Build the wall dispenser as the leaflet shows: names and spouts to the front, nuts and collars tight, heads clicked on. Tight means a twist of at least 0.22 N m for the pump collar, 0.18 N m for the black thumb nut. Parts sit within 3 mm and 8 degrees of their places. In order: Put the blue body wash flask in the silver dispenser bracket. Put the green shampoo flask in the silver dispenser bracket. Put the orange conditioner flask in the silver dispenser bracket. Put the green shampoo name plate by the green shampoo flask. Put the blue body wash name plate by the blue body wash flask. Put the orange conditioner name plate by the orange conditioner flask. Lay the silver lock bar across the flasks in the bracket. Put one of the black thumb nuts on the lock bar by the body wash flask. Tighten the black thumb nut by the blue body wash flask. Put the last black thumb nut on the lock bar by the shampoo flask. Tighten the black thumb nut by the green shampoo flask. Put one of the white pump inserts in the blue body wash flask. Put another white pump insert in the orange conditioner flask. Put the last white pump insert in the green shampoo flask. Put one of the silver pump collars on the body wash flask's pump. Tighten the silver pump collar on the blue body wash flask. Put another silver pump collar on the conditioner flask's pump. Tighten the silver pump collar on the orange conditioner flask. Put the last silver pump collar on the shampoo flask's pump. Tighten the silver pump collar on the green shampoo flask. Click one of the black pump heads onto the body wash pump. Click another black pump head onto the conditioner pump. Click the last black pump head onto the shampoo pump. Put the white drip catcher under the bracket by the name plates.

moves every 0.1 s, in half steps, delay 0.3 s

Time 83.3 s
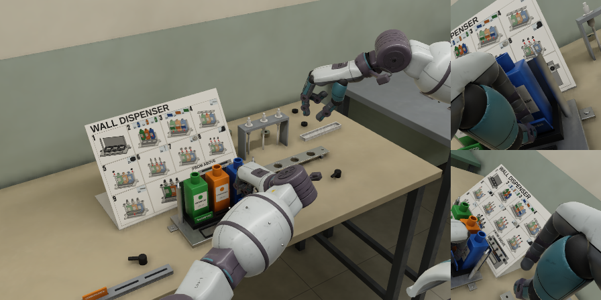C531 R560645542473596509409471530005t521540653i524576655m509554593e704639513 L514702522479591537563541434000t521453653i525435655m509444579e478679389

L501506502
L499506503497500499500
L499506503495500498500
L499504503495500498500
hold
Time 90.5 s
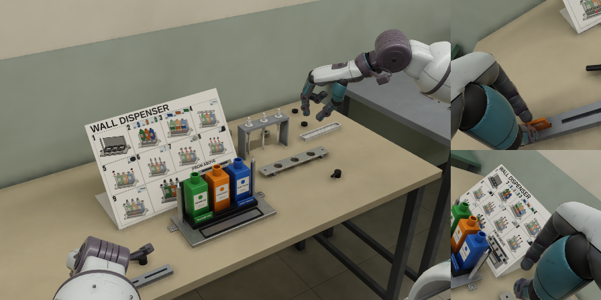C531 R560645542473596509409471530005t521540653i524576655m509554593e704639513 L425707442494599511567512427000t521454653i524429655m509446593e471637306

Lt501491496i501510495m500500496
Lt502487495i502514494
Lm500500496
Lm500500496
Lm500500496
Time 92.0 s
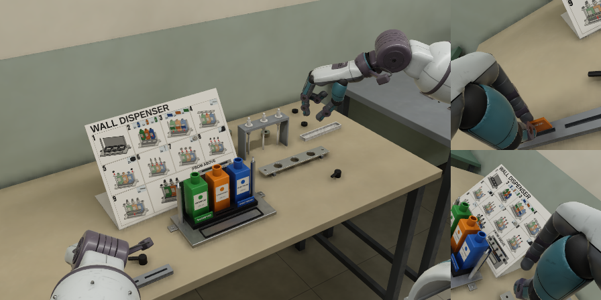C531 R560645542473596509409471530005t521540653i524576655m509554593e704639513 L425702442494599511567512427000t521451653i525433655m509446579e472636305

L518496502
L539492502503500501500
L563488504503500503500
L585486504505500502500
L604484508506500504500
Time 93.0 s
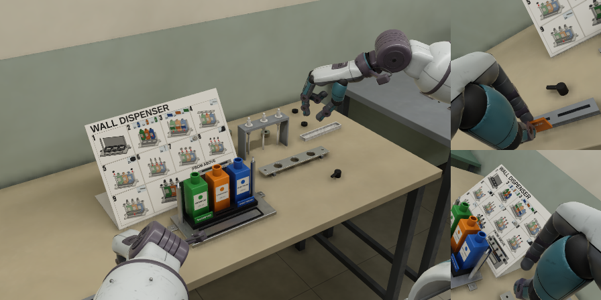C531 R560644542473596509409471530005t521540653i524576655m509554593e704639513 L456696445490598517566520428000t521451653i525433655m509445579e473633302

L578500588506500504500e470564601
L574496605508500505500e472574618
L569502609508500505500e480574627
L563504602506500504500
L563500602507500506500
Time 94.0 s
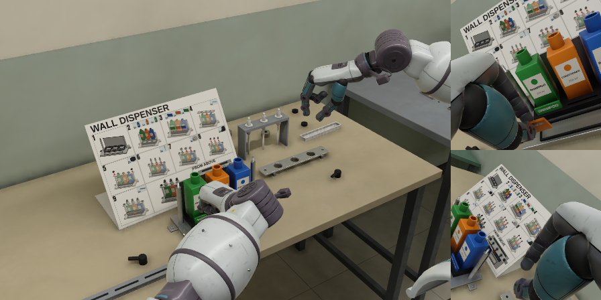C531 R560645542473596509409471530005t521540653i524576655m509554593e704639513 L495695493482593531564535432000t521451653i525433655m509445579e467664357

L504524554
L493524533
L492514514
L499506503501502502500
hold
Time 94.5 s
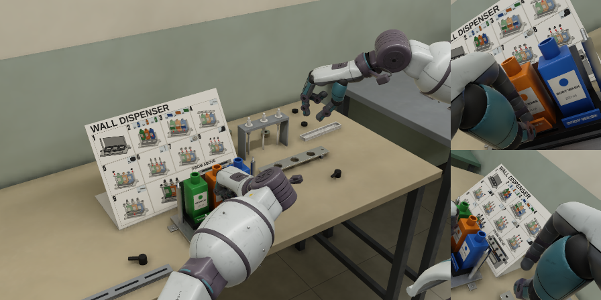C531 R560645542473596509409471530005t521540653i524576655m509554593e704639513 L500699512480592534564539433000t521451653i525433655m509445579e471673375

hold
L501504502
L499508503
L499510503
L501508502e498494501
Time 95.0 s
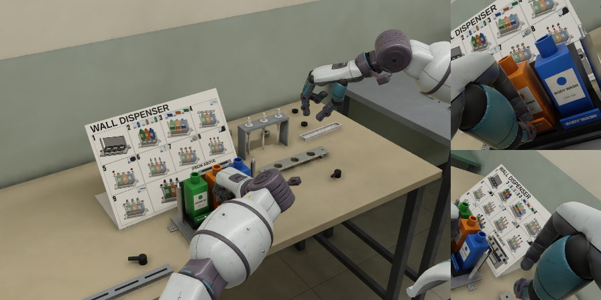C531 R560645542473596509409471530005t521540653i524576655m509554593e704639513 L500700512479592534563539433000t521451653i525433655m509445579e472673375

L501504502498502501500e499494503
Le501498502
L500500500500500500500
L500500500
hold
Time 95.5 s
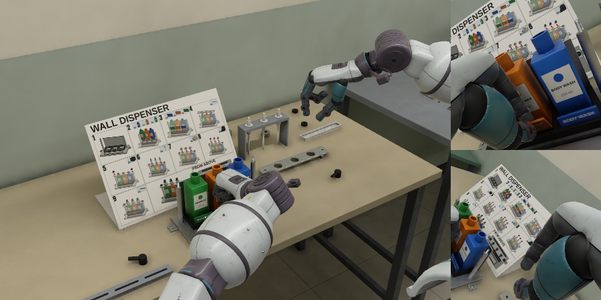C531 R560645542473596509409471530005t521540653i524576655m509554593e704639513 L500702513479592534562539432000t521451653i525433655m509445579e472673375

hold
L500502500
L501504502497500499500
L501504502
L500504500
L500504500497500499500
L498504501
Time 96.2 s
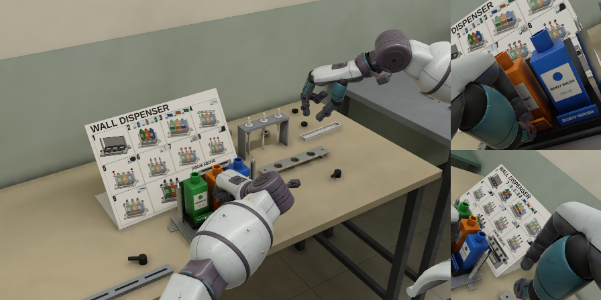C531 R560645542473596509409471530005t521540653i524576655m509554593e704639513 L500702513480592533563538432000t521451653i525433655m509445579e472673376

L499504503497500497500
L499504503497500497500t503487496i502512496
hold
L500502500
hold
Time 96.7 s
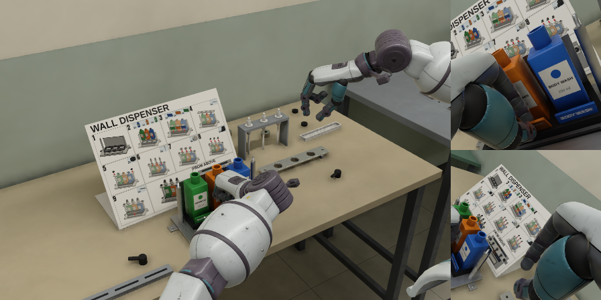C531 R560645542473596509409471530005t521540653i524576655m509554593e704639513 L500704513481593531563536431000t521451653i525433655m509445579e472673376

hold
Lt502491497i502510497
L501500497t501497499i501503499
Lt500501500i500499500
L501500497
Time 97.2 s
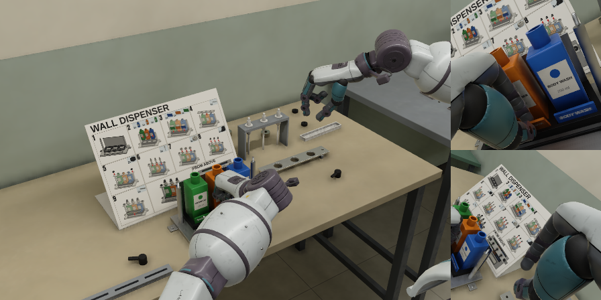C531 R560645542473596509409471530005t521540653i524576655m509554593e704639513 L500704513481593531563535431000t521451653i525432655m509445579e472673376

L501500497501500502500t500501500
L501500497503500503500t500501500i500500499
L501498497508500505500t500503500i499498499
L501496497514500508500t500506500i499494499m500501503
L501494497517500511500t500506500i499493500m500500505
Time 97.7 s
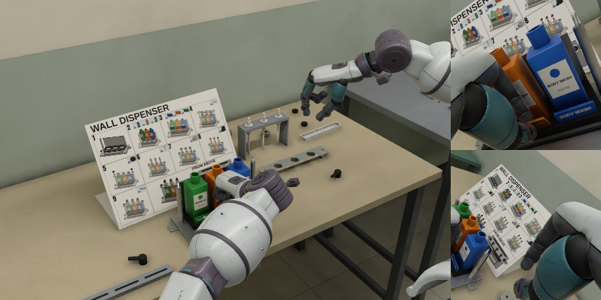C531 R560645542473596509409471530005t521540653i524576655m509554593e704639513 L501704513481593531563536431000t521452653i525430655m509445579e472674376

L500492500516500509500i499494500m500503507e497502486
Li499498500m500500508e498498494
Lt500501500
Lm500499505
Li499499501
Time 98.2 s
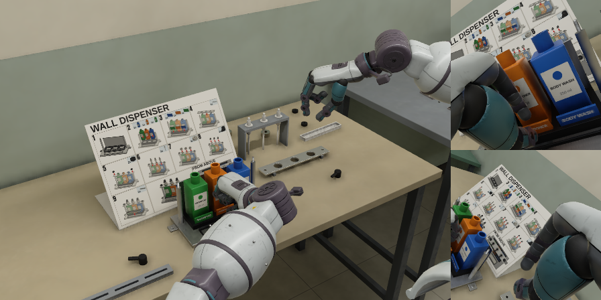C531 R560645542473596509409471530005t521540653i524576655m509554593e704639513 L500702513474587542560549437003t521459653i524424654m509447586e472675372

R499502503t500497500i500503500 L500498500m499500503
R499516515497506499500t500494500i499506500 L502488495
R499534530494514496500t500491500i499509500 L507474489i500499501
R500554549491522493500t500489500i499511500 L513462473
R500568566490528491500t500488500i499511500 L516452458500504500500i500501500
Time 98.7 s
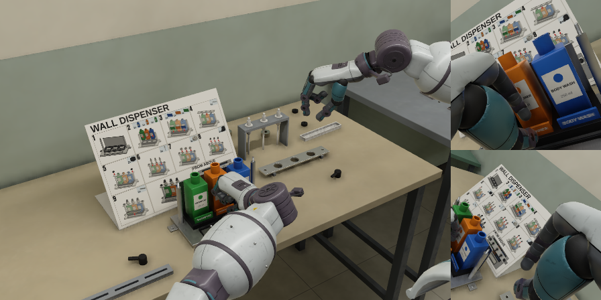C531 R560645542473596509409471530007t521539653i524578655m509554593e703639513 L501701513474587542560549437004t521459653i524424655m508446592e472675372

R499584577489532489500t500488500i499511500e472512504 L505438440498514501500e475452439
R498590584491536486500t500489500i499511500e465512505 L492428424496524501500e470432404
R499594586491540486500t500492500e455516506 L482422413494530502500e473420378
R499594586492540486500e449518507 L477422410494534502500e482414363
R499596586494540485500e442518505 L469424413496536500500e491408354
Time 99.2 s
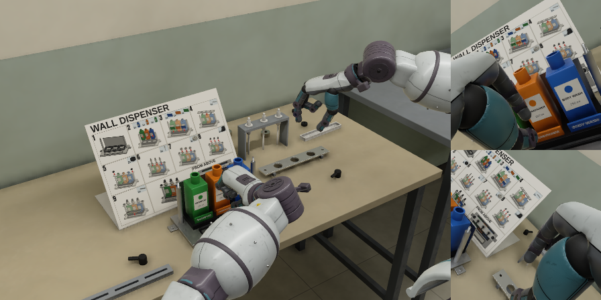C531 R560663559482598505417482554032t521522653i522594655m509554593e697643515 L503689502476587544555549432004t521459653i524424655m508446593e467665359

R499594586494538485500e437518503 L460428417496538500500
R497586572498532488500e441520501 L440440431496540501500
R498576556500526489500e451516500 L420452447498540501500
R499560537502518493500 L411470468501536497500
R498540518501508497500 L411484485502530499500
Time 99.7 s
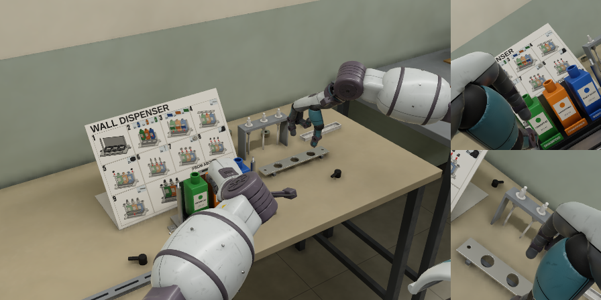C531 R560687582496600500440498580041t521516653i521600655m509554593e681648515 L496669479488588545530546417004t521459653i524424655m508446593e466643323

R501528508 L413494497503526501500
R501518504502502499500 L415496500503524501500
L415498500502522499500
L416498500503522501500
L416500500504524500500
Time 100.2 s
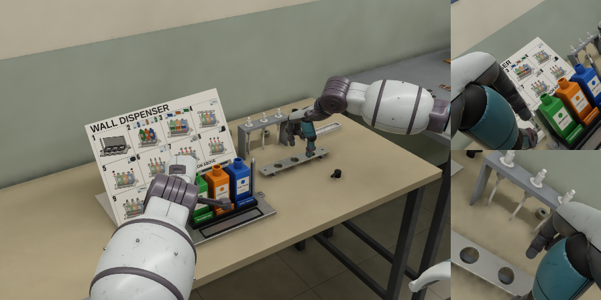C531 R561700589499600500449500586041t521516653i521600655m509554593e677651515 L474664473500588547504547412004t521459653i524424655m508446593e469637311

L421500500505524502500
L438500500503518503500
L458498501503512501500
L479500502
L494500500500502500500
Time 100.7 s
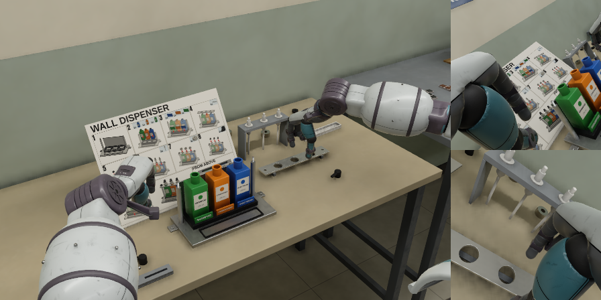C531 R560700589500600500449500586041t521516653i521600655m509554593e677651515 L452663473508587549485550414004t521459653i524424655m508446593e468641317

hold
hold
R491514499
R485526499
R482534498499500498500
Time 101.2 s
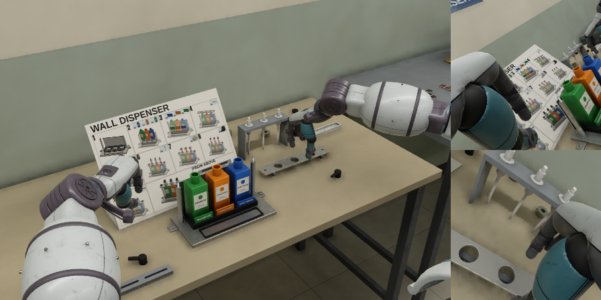C531 R561700589500600500449500586041t521516653i521600655m509554593e677651515 L448664473510587549481550415004t521459653i524424655m508446593e467642319

R485532501
R489530500
R493526498
hold
R500504500
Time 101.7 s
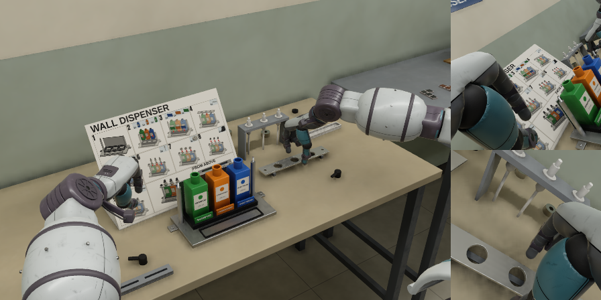C531 R557707589501600500449501586041t521516653i521600655m509554593e672655514 L448664473510587549481550415004t521459653i524424655m508446593e467642319

hold
R500502500
Rt500503500i500498500
Rt500507500i500495500
Rt500506500
Rt500504500i500495500
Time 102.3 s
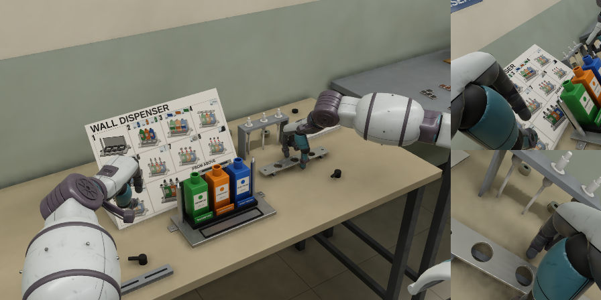C531 R556709589500600500449500586040t521516653i521600655m509554593e672656514 L448664473510587549481550415004t521459653i524424655m508446593e467642319

Rt500503500i500495500
Rt500503500i500495500
Rt500503500i500495500
Rt501499500i501495500
Ri501495500
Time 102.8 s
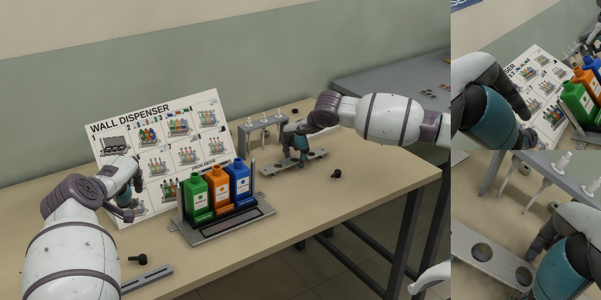C531 R556709589500600500449500586030t521523653i521594655m509554593e672656514 L448664473510587549481550415004t521459653i524424655m508446593e467642319

Rt500498500i501495500
Ri501495500
Ri501495500
Ri500495500
Ri500495500
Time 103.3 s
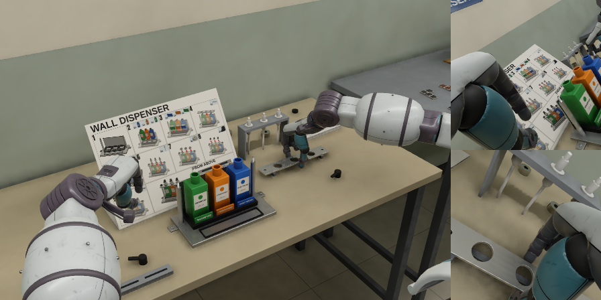C531 R556709589500600500449500586029t521522653i522589655m509554593e672656514 L448664473510587549481550415004t521459653i524424655m508446593e467642319

Rt500502500i500498499
Rt501507499i501493498m500500498
Rt501514498i502488497m500499496
Rt501518497i502483496
Rm500500496
Rt501517497i502483496m500500496
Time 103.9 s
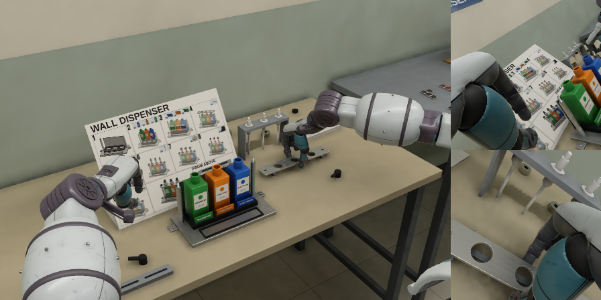C531 R556709589500600500449500586024t522525653i523585654m509554591e672656514 L448664473510587549481550415004t521459653i524424655m508446593e467642319

Rm500500496
Rm500500496
Rm500500496
R500500500
R500492500m500500496e501488502
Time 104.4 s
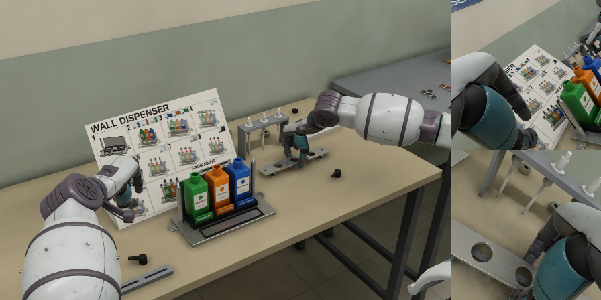C531 R556709589500600500449500586023t521525653i523584654m509554585e672656514 L448664473510587549481550415004t521459653i524424655m508446593e467642319

R500480500
R500474500
R500478500m500502499
R500486500
hold
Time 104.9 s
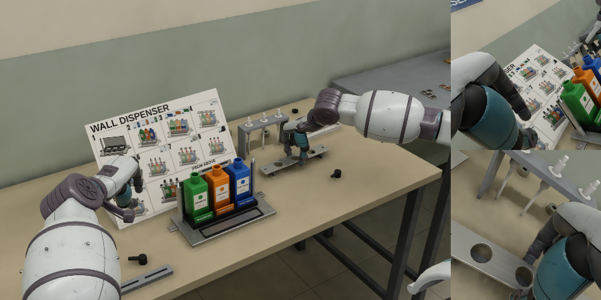C531 R556706589500600500449500586023t521525653i523584654m509554580e672654515 L448664473510587549481550415004t521459653i524424655m508446593e467642319

hold
R491484493
R480464482
R470444471
R462430461e482462503
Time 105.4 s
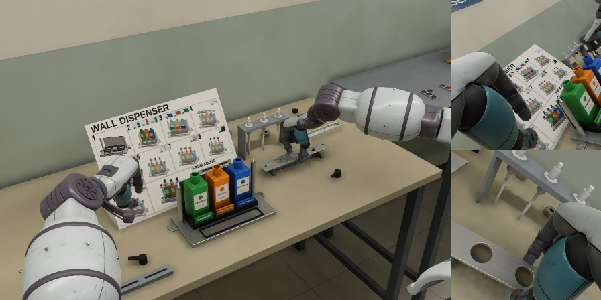C531 R556704588500600500449500586024t521525653i523584654m509556579e672653515 L448664474510587549481550415004t521459653i524424655m508446593e467642319

R454416453
R448408449
R443408445 L500498500
R440412444e451452495
R435424435e446454493 L500500500
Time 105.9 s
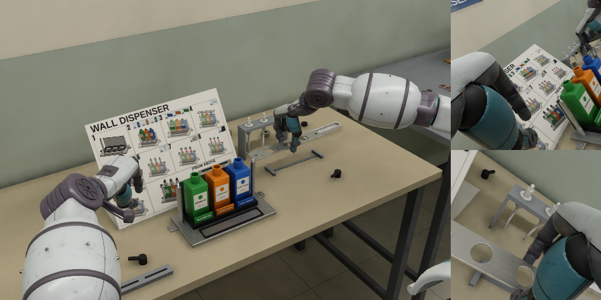C531 R545684577500600500449500586024t521525653i523584654m509556579e665644515 L448664473510587549481550415004t521459653i524424655m508446593e467642319

R427440427e438464489
R421464421e435478486
R416482419e433486483
R415496417e430492479
R414498415e422492476
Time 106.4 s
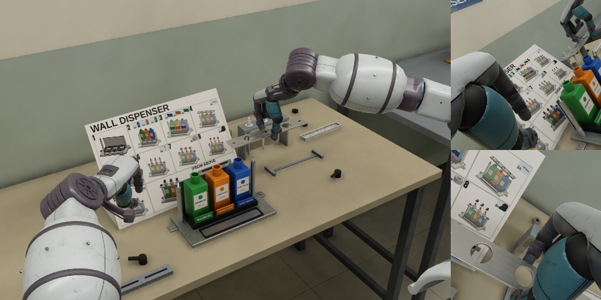C531 R526667559500600500449500586024t521525653i523584654m509556579e650634513 L448663473510587549481550415004t521459653i524424655m508446593e467642319

R414498415e421492472
R417498416e422492470
R427502425e433498470
R440510437e447502473
R462520461501500502500e464504484
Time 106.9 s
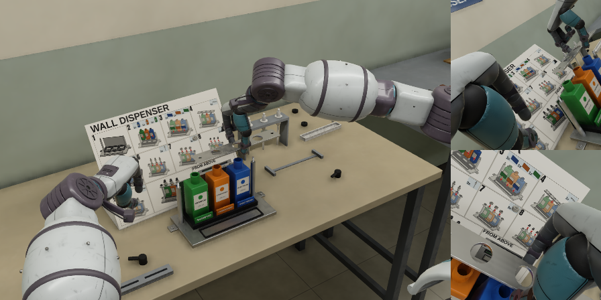C531 R503666536501600500449501586024t521525653i523584654m509556579e630632506 L448664473510587549481550415004t521459653i524424655m508446593e467642319

R480526480
R493518494
hold
hold
hold
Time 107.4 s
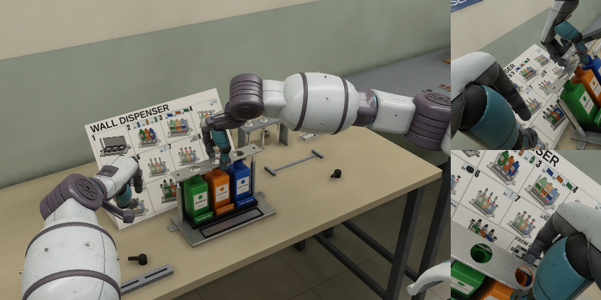C531 R494671527500600500449500586024t521525653i523584654m509556579e621633502 L448664474510587549481550415004t521459653i524424655m508446593e467642319

hold
R501504502
R500508504498500501500
R500510504
R499510503499502503500
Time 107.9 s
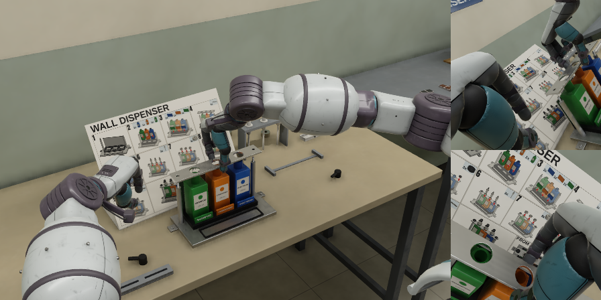C531 R494671527500600500449500586024t521525653i523584654m509556579e621633502 L448663473510587549481550415004t521459653i524424655m508446593e467642319

R499512503
R500512500
R500510500
R500510500
R500510500
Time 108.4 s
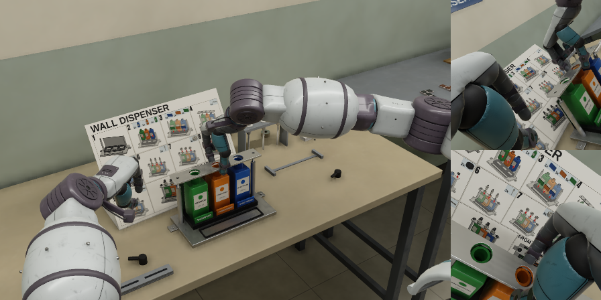C531 R494674528499600499450500587024t521525653i523584654m509556579e622636502 L448663473510587549481550415004t521459653i524424655m508446593e467642319

R500510500
R500510500
R500510500
R500508500
R500506500
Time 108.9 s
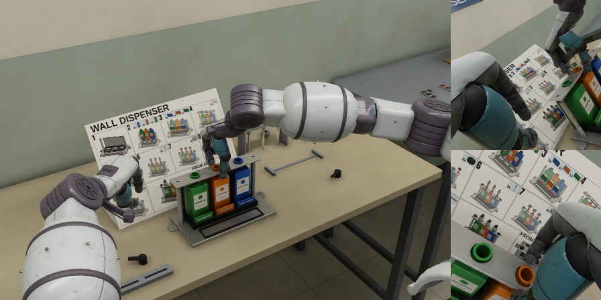C531 R493677528499600499450500587024t521525653i523584654m509556579e622638502 L448663473510587549481550415004t521459653i524424655m508446593e467642319

hold
hold
Rt502513498i502488497
Rt500504499i500496499
Rt500499500i500501500
hold
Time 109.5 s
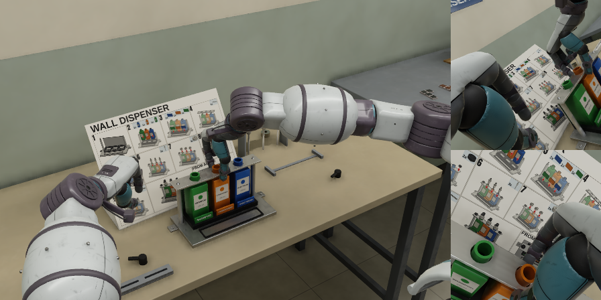C531 R493679528499600499450500587024t521525653i523584654m509556579e622638502 L448663473510587549481550415004t521459653i524424655m508446593e467642319

Ri500501500
R500502500t500499500
Rt500497500i500503500
Rt500493500i499510500m500499504
Ri498513500m500500507
